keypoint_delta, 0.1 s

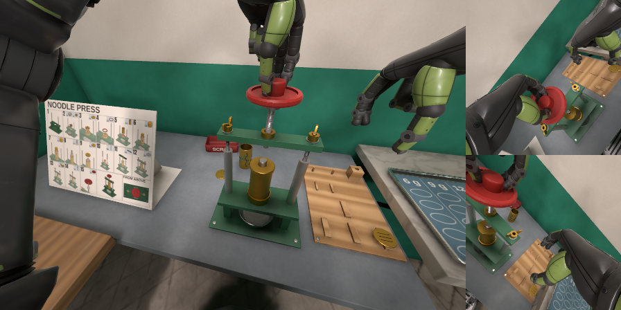R 232 125 226, -1 100 0, -4 0 100, 67, tips 16 6 125, 23 87 126, 7 88 126, -10 40 66, -22 39 59. L 63 68 268, 0 100 0, -57 0 -82, 22, tips 14 -30 124, 23 -68 124, 5 -64 125, -10 -43 56, -22 -42 51. Base. Head 10 38. Camera 1206, 0 62 79, 100 0 0

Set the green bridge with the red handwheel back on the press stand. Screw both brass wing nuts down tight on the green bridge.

R500500500500500496499500505t500500500m500500500r500500500l500500500 L500503500509499512492499488t502479493i499510497m501512494r500500500l500500500 B500500500 E499500
